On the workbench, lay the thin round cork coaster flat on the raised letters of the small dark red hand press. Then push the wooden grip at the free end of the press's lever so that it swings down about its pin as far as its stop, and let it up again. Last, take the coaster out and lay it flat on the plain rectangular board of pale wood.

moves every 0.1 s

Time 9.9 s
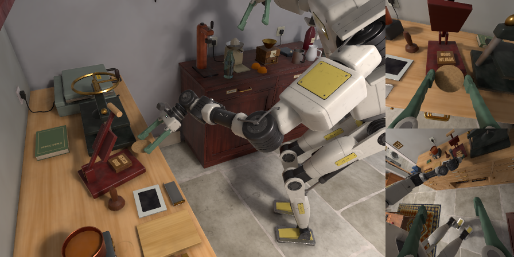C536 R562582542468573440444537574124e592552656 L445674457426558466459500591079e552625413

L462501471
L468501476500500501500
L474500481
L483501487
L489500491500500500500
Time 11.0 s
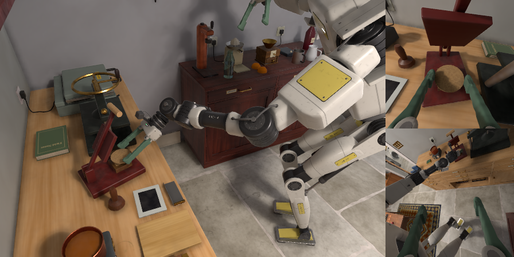C536 R561582542468573439444537574124e592552656 L429675445425557466458500591079e549623416

L494505496500494500500
L493506496500493500500
L494507495500493500500
L496508497
L498509499500498500500
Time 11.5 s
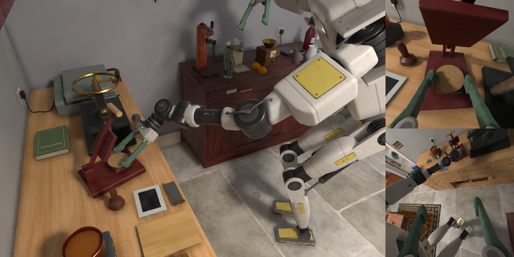C536 R561582542468573440444537574124e592552656 L426678443429557458449500586079e546621425

L500506499
L500502500500500500519
L500501500500500500500
L500501500
hold
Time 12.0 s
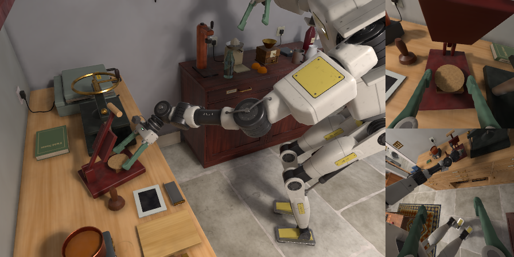C536 R561582542468573439444537574124e592552656 L426680442430557458448500586097e546621427

hold
hold
L503492503
L508483506500500500460
L516477513502502501460
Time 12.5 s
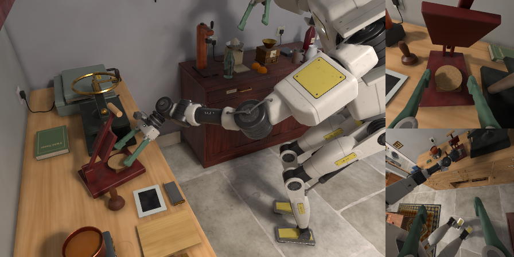C536 R561582542468573439444537574124e592552656 L428675444429557458449499586097e547621424

L523474519503503502460
L526468522504504503460
L525461523504504503460
L517455519504504503460
L508450514504504503460
